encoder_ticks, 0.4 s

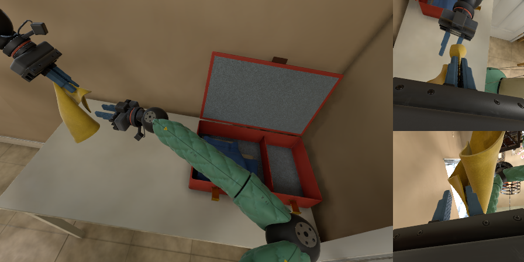R joints 84 40 -84 110 -37 25 -58, 717 102 318, -2 98 -17, -100 -2 0, 28. L joints 103 58 -81 116 119 -65 -21, 684 146 429, 12 -66 -74, -98 -18 1, 5. Torso joints 604. Base. Camera 357 -303 799, 64 10 -76, 30 -95 12
3004,2502,1092,3305,1628,2329,1387,28,3218,2706,1132,3365,3406,1307,1813,5,604,0,0,2048

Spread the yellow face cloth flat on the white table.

3008,2498,1088,3306,1625,2321,1393,28,3218,2706,1132,3364,3407,1306,1811,3,604,0,0,2048
